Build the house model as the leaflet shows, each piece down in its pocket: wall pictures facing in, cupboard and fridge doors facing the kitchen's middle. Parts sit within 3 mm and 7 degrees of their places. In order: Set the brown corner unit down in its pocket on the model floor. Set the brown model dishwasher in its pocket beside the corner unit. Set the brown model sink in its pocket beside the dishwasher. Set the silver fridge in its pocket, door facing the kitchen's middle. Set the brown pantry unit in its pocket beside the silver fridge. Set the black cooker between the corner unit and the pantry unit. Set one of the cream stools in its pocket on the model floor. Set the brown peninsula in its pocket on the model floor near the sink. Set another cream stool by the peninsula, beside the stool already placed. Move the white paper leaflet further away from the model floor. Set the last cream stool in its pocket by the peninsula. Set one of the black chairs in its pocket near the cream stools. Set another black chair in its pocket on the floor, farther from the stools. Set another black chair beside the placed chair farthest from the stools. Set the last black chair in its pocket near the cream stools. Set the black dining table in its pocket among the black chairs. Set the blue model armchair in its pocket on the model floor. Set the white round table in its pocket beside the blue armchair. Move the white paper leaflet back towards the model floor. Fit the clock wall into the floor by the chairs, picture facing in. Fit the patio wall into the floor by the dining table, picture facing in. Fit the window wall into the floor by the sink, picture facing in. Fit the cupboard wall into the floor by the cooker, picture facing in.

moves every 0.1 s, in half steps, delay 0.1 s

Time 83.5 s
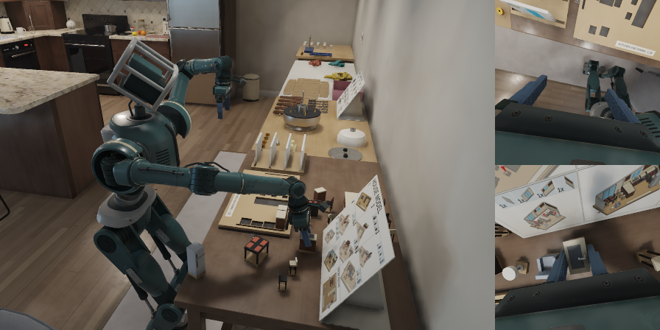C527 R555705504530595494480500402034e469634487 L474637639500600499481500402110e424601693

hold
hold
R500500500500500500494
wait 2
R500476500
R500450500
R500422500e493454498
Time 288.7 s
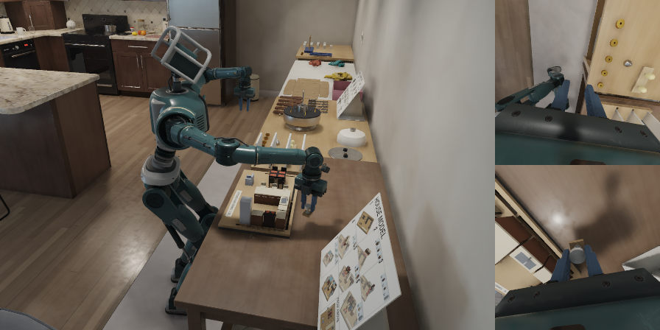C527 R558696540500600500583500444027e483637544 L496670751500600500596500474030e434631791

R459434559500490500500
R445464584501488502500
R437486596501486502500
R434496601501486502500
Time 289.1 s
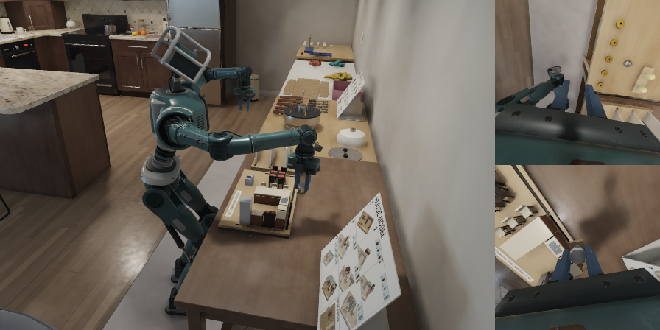C527 R552679550501600500586499448027e477631540 L496670751500600500596500474030e434631791

R433502602501486502500
R433502602501486502500
R433502602503484501500
R433502604503484501500e503494503
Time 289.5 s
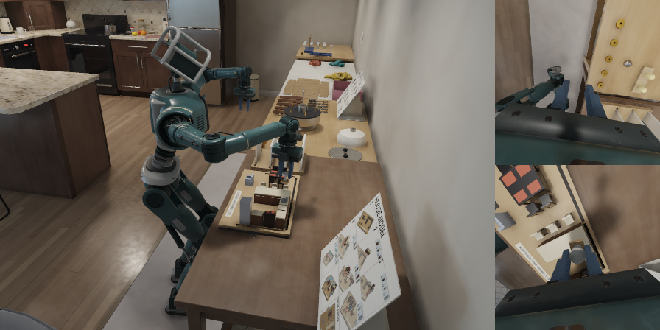C527 R537678573500600499591499458027e472631537 L496670751500600500596500474030e434631791

R433502604501486502500e513488510
R433502604501486502500e523486519
R433502604501484502500
R434502601501484502500
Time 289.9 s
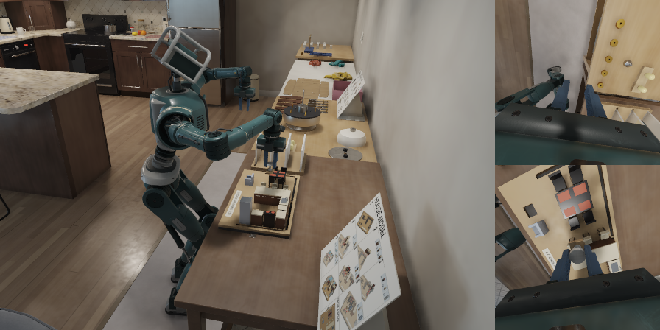C527 R523678595500600499595499469027e475629539 L496670751500600500596500474030e434631791

R435504598503486501500
R438510593503488501500
R450530575501490502500
R464548555501492502500
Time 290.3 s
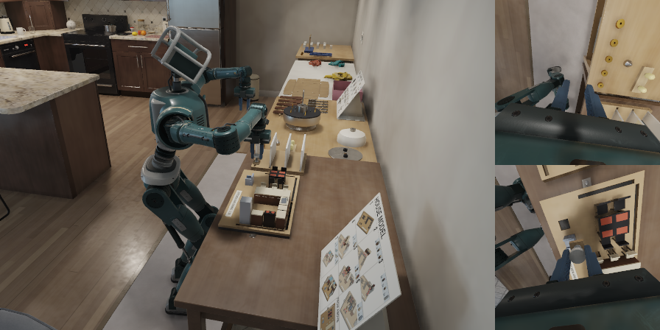C527 R511678614500600500598500478027e483627546 L496670751500600500596500474030e434631791

R481560529e518514519
R494562511502498499500e509520507
R499556503
R500550500
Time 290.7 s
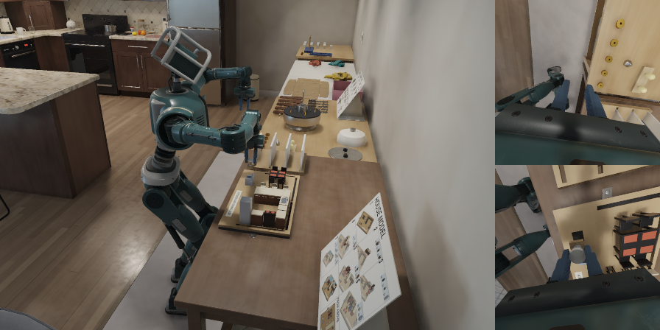C527 R505690624500600500598500483027e488630551 L496670751500600500596500474030e434631791

R500530500
hold
hold
hold
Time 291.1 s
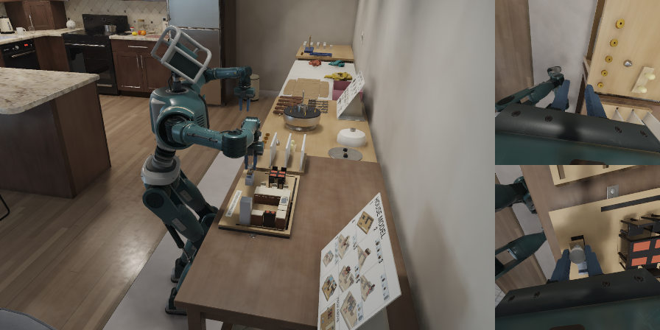C527 R505697624500600501599500483027e489634551 L496670751500600500596500474030e434631791

hold
R502512499498500501500
R502524499497500499500
R501524502
R501518502
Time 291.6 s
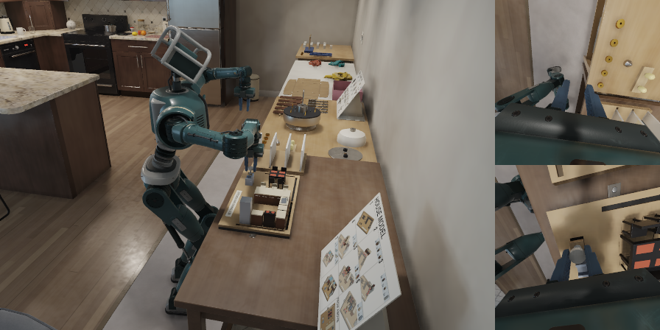C527 R505700624500600499599500483027e489635552 L496670751500600500596500474030e434631791

R500516500
R500514500
R500516500
R500518500
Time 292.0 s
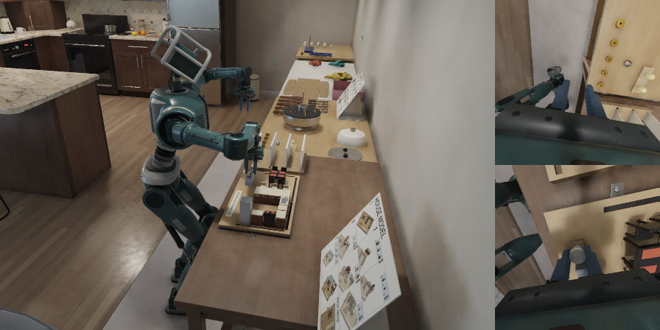C527 R505703624501600499599499483027e490637552 L496670751500600500596500474030e434631791

R500512500
hold
hold
R500502500500500500512
hold
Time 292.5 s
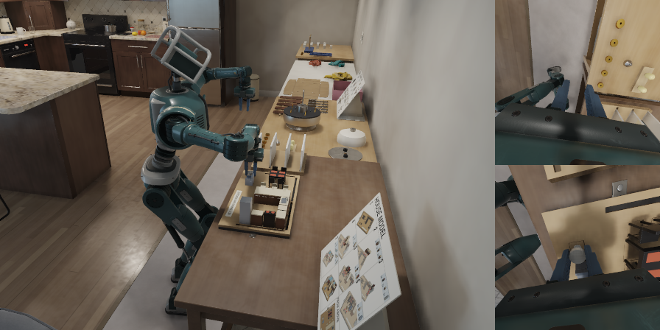C527 R505705624501600499599499483027e490638552 L496670751500600500596500474030e434631791

hold
hold
hold
hold
R500474500
